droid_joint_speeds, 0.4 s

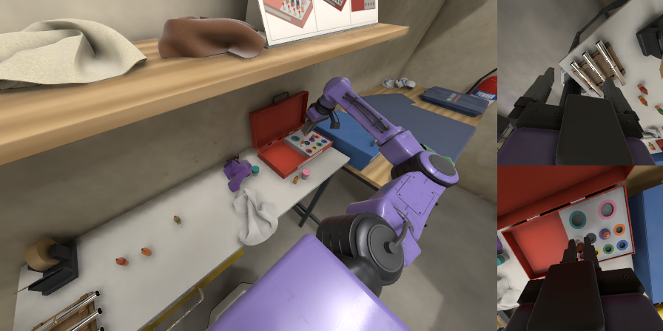R joints 116 100 78 90 -61 -103 31, 432 -629 113, 31 -4 -95, -15 -99 -1, 16. L joints 136 105 63 136 39 144 -162, 319 380 121, 0 0 -100, 64 -77 0, 94. Torso joints 669. Base. Head -38 48. Camera 112 -49 553, 53 -41 -74, -62 -79 0

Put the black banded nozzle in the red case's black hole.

[-0.07, 0.04, -0.18, -0.07, -0.13, 0.34, -0.23, 1.00, 0.00, 0.00, 0.00, 0.00, 0.00, 0.00, 0.00, 0.00, 0.000, 0.000, 0.000, 0.000, 0.00, 0.00]
